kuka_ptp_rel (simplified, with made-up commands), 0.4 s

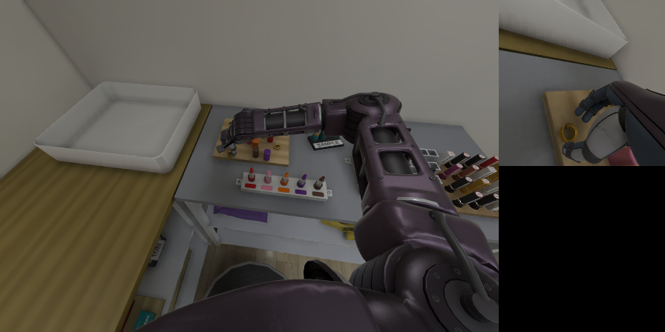R joints 84 36 -103 103 48 -55 65, 542 -55 45, -1 0 -100, 95 31 -1, 36, tips 12 15 105, 20 64 105, 5 63 105, -8 34 55, -18 33 50. Torso joints 616. Head -14 54. Camera 122 -19 527, 56 -14 -81, -25 -97 0

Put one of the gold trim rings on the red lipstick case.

PTP_REL {A1 -0.31, A2 -0.32, A3 0.11, A4 -0.10, A5 -0.70, A6 -0.52, A7 0.76}
GRIP(35.3)
